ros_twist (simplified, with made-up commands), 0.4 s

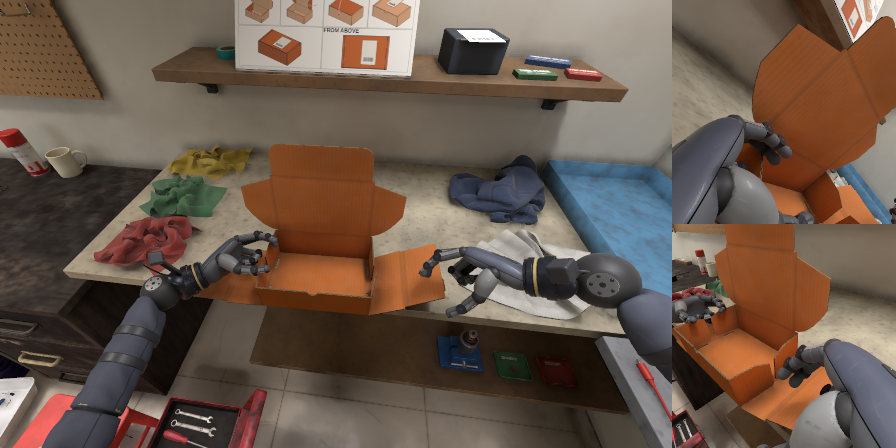R 449 -132 945, -23 62 -75, 87 47 13, 66, tips 15 6 124, 23 87 125, 6 87 125, -10 41 66, -21 39 59. L 514 215 905, 2 -100 -2, -100 -2 -10, 56, tips 18 -13 124, 24 -84 125, 7 -84 125, -10 -41 63, -22 -40 57. Base. Head 8 44. Camera 131 11 1393, 71 10 -69, 14 -99 0

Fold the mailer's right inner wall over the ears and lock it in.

right_twist: {linear: {x: 0.104, y: -0.118, z: -0.063}, angular: {x: 0.51, y: 0.73, z: -0.68}}
right_gripper: {position: 0.066}
right_thumb: {thumb_x: 0.000, thumb_y: 0.000, thumb_z: 0.000}
right_index: {index_x: 0.000, index_y: 0.000, index_z: 0.000}
right_middle: {middle_x: 0.000, middle_y: 0.000, middle_z: 0.000}
right_ring: {ring_x: 0.000, ring_y: 0.000, ring_z: 0.000}
right_little: {little_x: 0.000, little_y: 0.000, little_z: 0.000}
left_twist: {linear: {x: 0.000, y: 0.000, z: 0.000}, angular: {x: 0.00, y: 0.00, z: 0.00}}
left_gripper: {position: 0.058}
left_thumb: {thumb_x: 0.000, thumb_y: 0.000, thumb_z: 0.000}
left_index: {index_x: 0.000, index_y: 0.000, index_z: 0.000}
left_middle: {middle_x: 0.000, middle_y: 0.000, middle_z: 0.000}
left_ring: {ring_x: 0.000, ring_y: 0.000, ring_z: 0.000}
left_little: {little_x: 0.002, little_y: 0.003, little_z: 0.002}
cmd_vel: {linear: {x: 0.000, y: 0.000}, angular: {z: 0.000}}
head: {pan: 0.00, tilt: 0.00}
